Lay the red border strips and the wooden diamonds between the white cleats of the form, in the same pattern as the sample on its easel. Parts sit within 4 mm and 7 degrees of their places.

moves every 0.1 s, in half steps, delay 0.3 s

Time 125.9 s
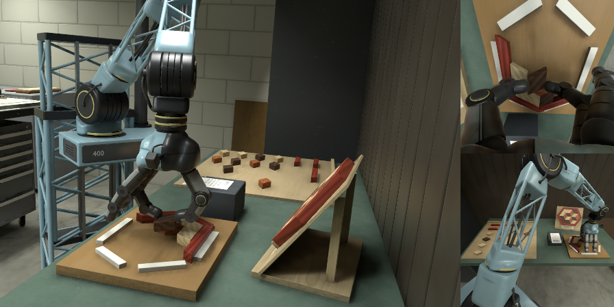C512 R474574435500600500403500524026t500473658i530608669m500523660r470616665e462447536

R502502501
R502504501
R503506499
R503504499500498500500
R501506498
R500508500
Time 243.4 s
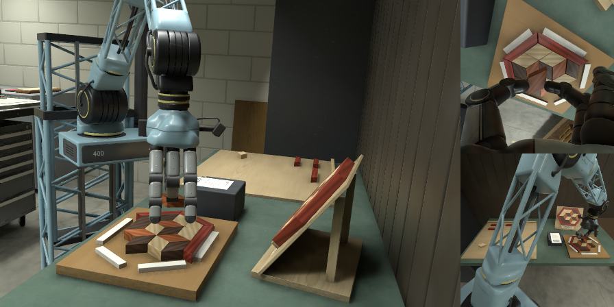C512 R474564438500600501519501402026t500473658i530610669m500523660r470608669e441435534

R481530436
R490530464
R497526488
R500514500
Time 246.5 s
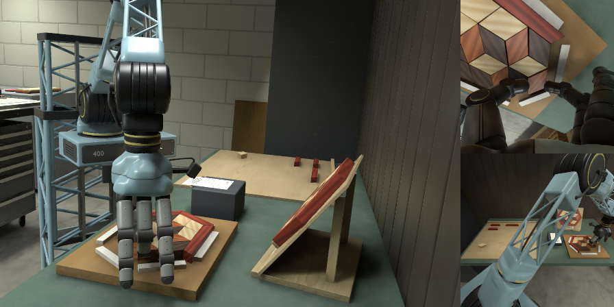C512 R466579414500600500528500404026t500473658i530610669m500523660r470608669e442452512

Rt500498500m500502500
Rm500502500
Rt500496500m500503500
Rt500497500
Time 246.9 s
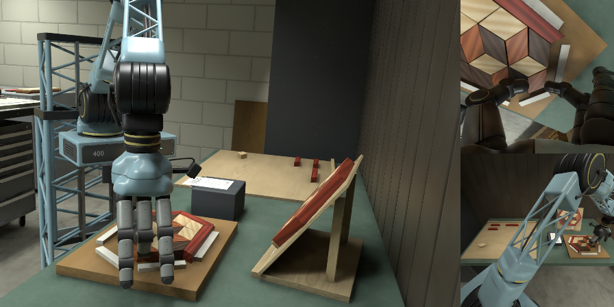C512 R466579414500600500528500404029t500472658i530610669m500524660r470608669e442452512

Ri500501499m500502500r500501499
Rt500500501i500508495r500509494
Rt500501500i500511492r500513491
Ri500510492r500511492
hold
Ri500504497r500504497
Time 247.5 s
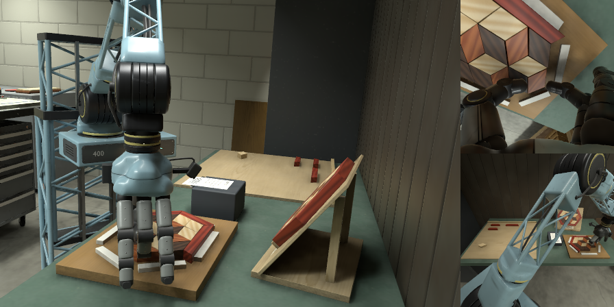C512 R466579414500600500528500404034t500470658i530614665m500527660r470613666e442452512

Ri500503497r500503497
R500490504i500502498r500502498
R502474510r500502498
R508460535
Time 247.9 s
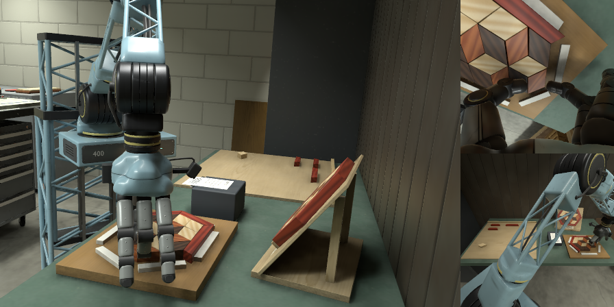C512 R466579414500600500528500404033t500470658i530623659m500527660r470622659e442452512

R515458573500498500500i500501499
R520462604499496502500
R525470622499494502500
R528478630502492501500e496442589
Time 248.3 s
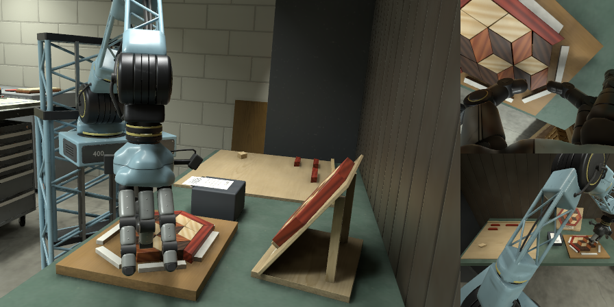C512 R467574419501600500528500404033t500470658i530624657m500527660r470624657e441445519

R527484632502490501500
R529486633502488501500
R527490632502488501500
R527492632502488501500
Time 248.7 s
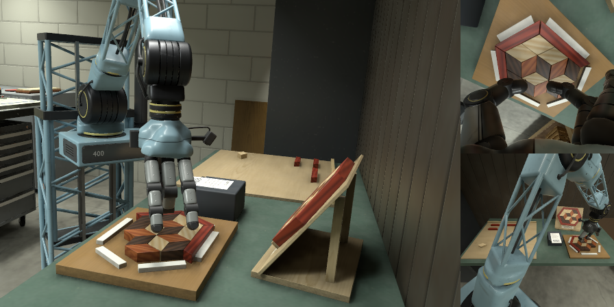C512 R472568441500600499532499405033t500470658i530625657m500527660r470624657e440435533

R527494632502488501500
R528494634504488502500
R527494632504488502500
R527496632502488501500
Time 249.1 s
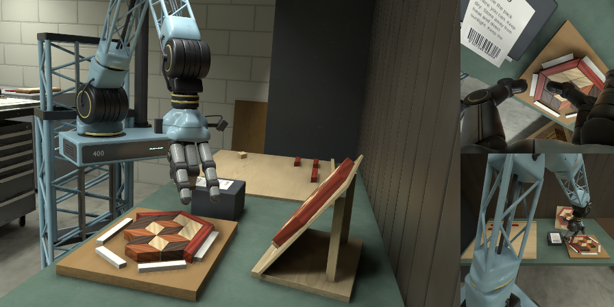C512 R478566469500600499540499408033t500470658i530625657m500527660r470624657e435425551

R529498633502488501500
R529498633502488501500
R527498632502490501500
R527498632503490499500
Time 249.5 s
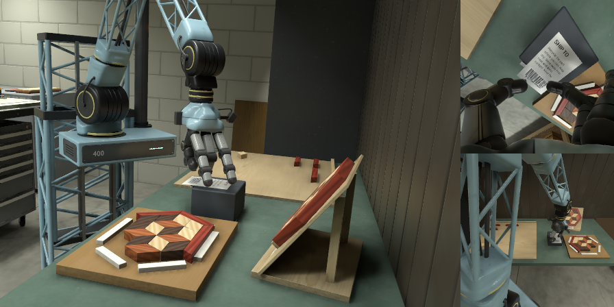C512 R485565497500600499548499412033t500470658i530625657m500527660r470624657e430419565

R527500632503488499500
R527500632502488501500
R529500633502488501500
R527502632502488501500
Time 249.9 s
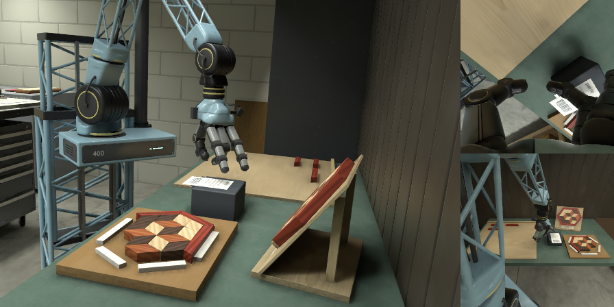C512 R492564528500600499556499417033t500470658i530625657m500527660r470624657e423415578

R528502630503488499500
R527502632503488499500
R529502633503490499500
R529504633502488501500
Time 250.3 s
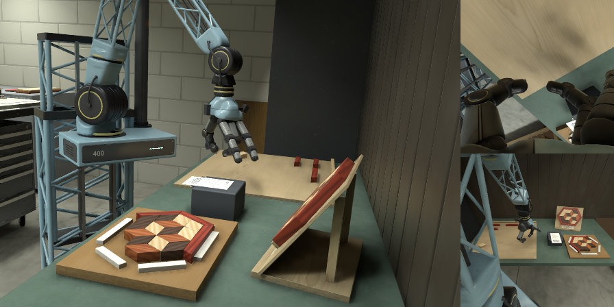C512 R497565553499600499562500421033t500470658i530625657m500527660r470624657e421414583

R529504633502488501500
R527506632503488499500
R527506632503490499500
R528508630503490499500
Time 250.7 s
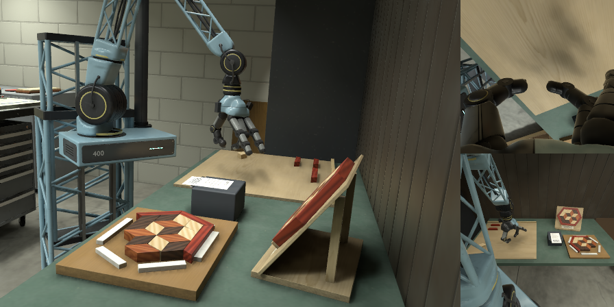C512 R504565584499600499569500428033t500470658i530625657m500527660r470624657e424414590

R530510631503490499500e540514541
R528514630503492499500
R526516625503494499500
R523522606503496499500
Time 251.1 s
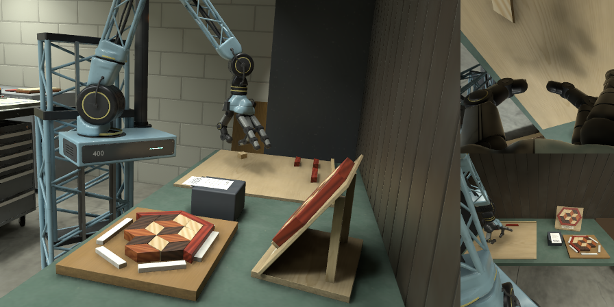C512 R510567608499600499574500433033t500470658i530625657m500527660r470624657e429416594

R518524585
R511528558
R507528528
R501522507
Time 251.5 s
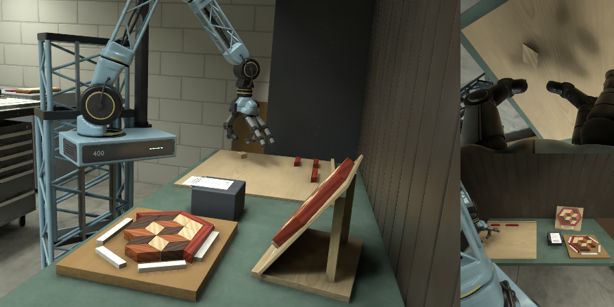C512 R516570634499600499577500436033t500470658i530625657m500527660r470624657e439420603

R500510500500498500500
hold
hold
hold
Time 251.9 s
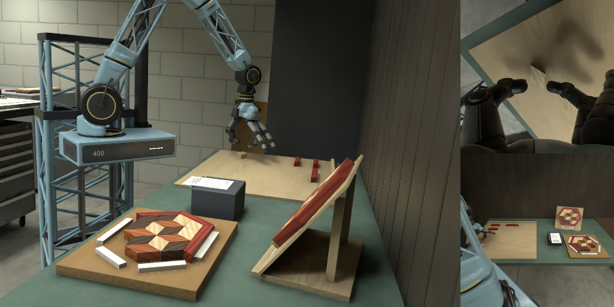C512 R518576642499600500577500436033t500470658i530625657m500527660r470624657e445423608

hold
hold
R499512497501502498500
R497522496
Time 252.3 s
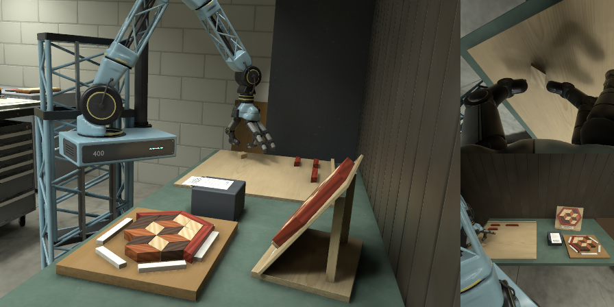C512 R518576642499600500578500437033t500470658i530625657m500527660r470624657e445423608

R497526496
R498522495500502500500
R499518497
R500514500
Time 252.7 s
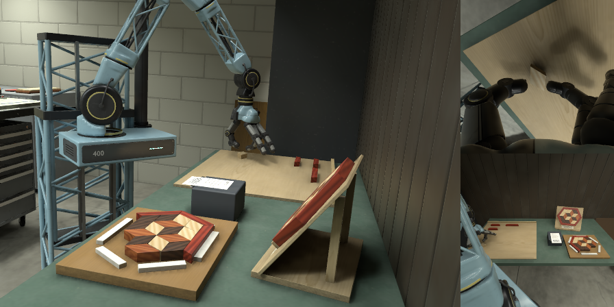C512 R517579641500600500577500436033t500470658i530625657m500527660r470624657e446424608

R500508500
hold
hold
Rt500504500m500496500
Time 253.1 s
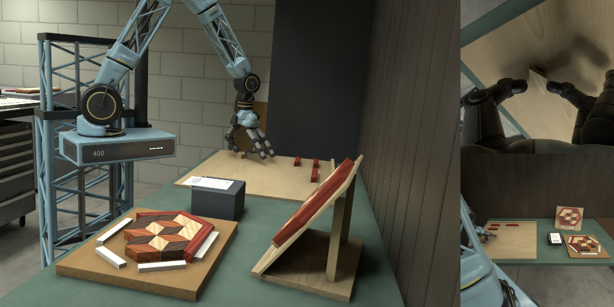C512 R517583641500600500577500436033t500470658i530625657m500527660r470624657e449425609

Rt500505500m500495500
Rm500495500
Rt500503500m500495500
Rt500500499i500499501m500497498r500499501
Ri500495504m500496498r500494505
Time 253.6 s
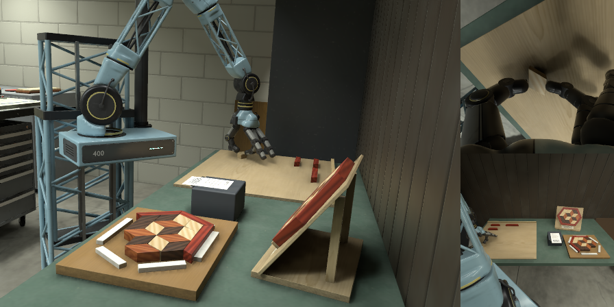C512 R517583641500600500577500436028t500473658i530625657m500524660r470624657e449425609

Ri500494505r500493506
Rt500503499i500493505m500496499r500492506
Ri500494505r500492506
Ri500495504m500497499r500492506
Ri500495504r500493505
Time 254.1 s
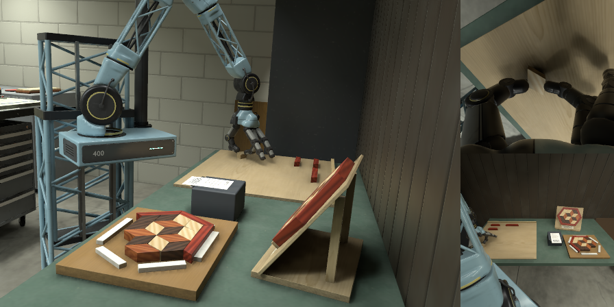C512 R517583641500600500577500436026t500473658i530620661m500522660r470619662e449425609

R500490500i500494504
R499472497i500494504
R494452480500504500500
R485440447500508500500
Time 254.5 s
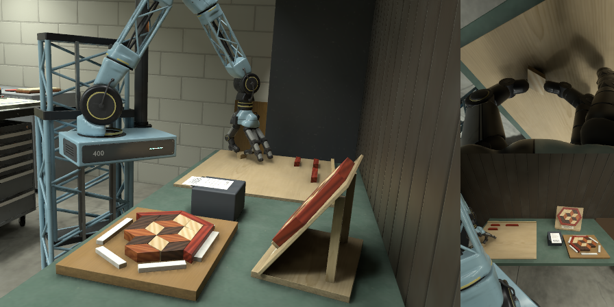C512 R517583641500600500577500436026t500473658i530614665m500522660r470611668e449425609

R476442414500514500500
R469454391500524500500
R466466378500534500500
R464476373499542502500
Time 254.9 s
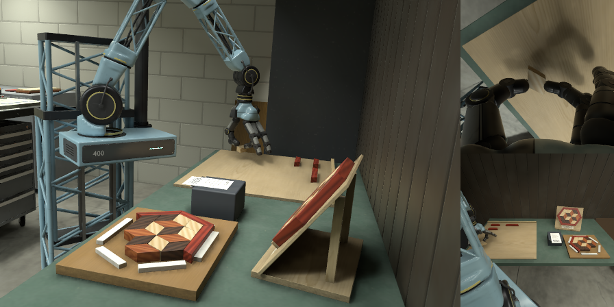C512 R516574636500600500575500433026t500473658i530609669m500522660r470608669e442421605

R464482373499548502500
R465486371499552502500
R465488371499552502500
R465490371499552502500
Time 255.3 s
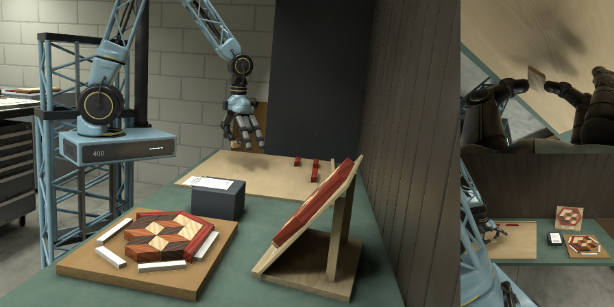C512 R508566608501600501554500416026t500473658i530608669m500522660r470608669e424414595

R465492371499552502500
R465494371497552501500
R465496371497552501500
R465496371497552501500
